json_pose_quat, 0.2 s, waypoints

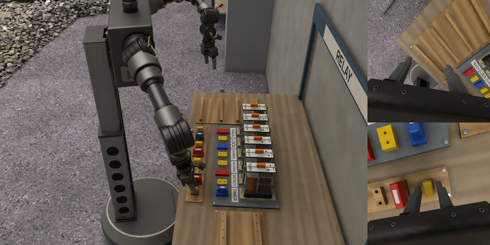R 256 -420 36, 30 -7 -95, -21 -98 1, 32. L 454 290 267, 9 4 -99, 38 -93 0, 71. Base. Camera 102 -1559 1255, 8 80 -60, 99 -12 -3
{"right": {"position": [0.256, -0.420, 0.036], "rotation": [0.020, 0.982, -0.103, 0.157], "gripper": 0.032}, "left": {"position": [0.454, 0.290, 0.267], "rotation": [0.011, -0.980, -0.191, -0.050], "gripper": 0.071}, "base": [0.000, 0.000, 0.000]}

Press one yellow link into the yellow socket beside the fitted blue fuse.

{"right": {"position": [0.256, -0.420, 0.033], "rotation": [0.019, 0.982, -0.103, 0.158]}, "left": {"position": [0.454, 0.291, 0.267]}}
